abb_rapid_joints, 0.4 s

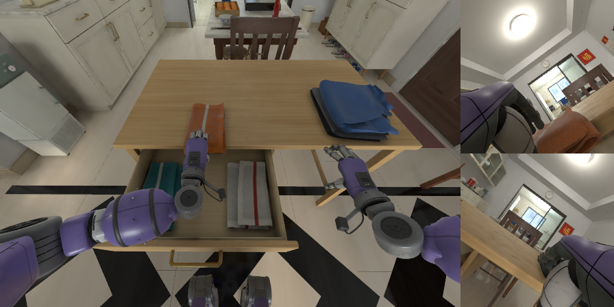R joints 62 85 -86 129 -52 -58 125, 437 -309 780, 62 -1 -79, 79 0 62, 96, tips 15 -12 123, 21 105 124, 4 106 125, -12 107 122. L joints 60 38 -77 111 -58 -71 99, 535 87 783, 81 0 -59, -59 0 -81, 57, tips 15 8 124, 21 -64 125, 4 -65 125, -13 -63 122. Torso joints 345. Base. Head 0 54. Camera 182 0 1214, 58 0 -81, 0 -100 0
T_ROB_R: MoveAbsJ [61.6,85.0,-86.5,128.9,-52.4,-57.7,124.5], vmax, fine, tool0;
T_ROB_R: g_MoveTo 96.0;
T_ROB_R: Set_thumb [15.0,-11.8,123.1];
T_ROB_R: Set_index [21.2,105.3,124.4];
T_ROB_R: Set_middle [3.9,105.9,125.4];
T_ROB_R: Set_ring [-12.3,106.9,121.9];
T_ROB_L: MoveAbsJ [60.1,38.3,-76.8,111.1,-57.8,-71.5,99.2], vmax, fine, tool0;
T_ROB_L: g_MoveTo 57.2;
T_ROB_L: Set_thumb [15.1,7.9,124.3];
T_ROB_L: Set_index [20.9,-63.9,125.3];
T_ROB_L: Set_middle [4.0,-64.7,125.4];
T_ROB_L: Set_ring [-12.5,-63.1,121.6];
Set_torso [345.1];
Set_base [0.0,0.0,0.0];
Set_head [0.0,54.5];

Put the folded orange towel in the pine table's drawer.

T_ROB_R: Set_thumb [14.9,-11.4,123.4];
T_ROB_R: Set_index [21.2,105.2,124.1];
T_ROB_R: Set_middle [3.9,105.3,125.3];
T_ROB_R: Set_ring [-12.3,106.8,121.9];
T_ROB_L: MoveAbsJ [59.8,38.3,-76.9,111.4,-58.0,-71.7,99.2], vmax, fine, tool0;
T_ROB_L: g_MoveTo 50.2;
T_ROB_L: Set_thumb [15.0,7.7,124.7];
T_ROB_L: Set_index [20.9,-56.1,125.3];
T_ROB_L: Set_middle [4.0,-56.6,125.4];
T_ROB_L: Set_ring [-12.7,-55.0,121.6];
Set_base [-0.2,0.0,0.0];
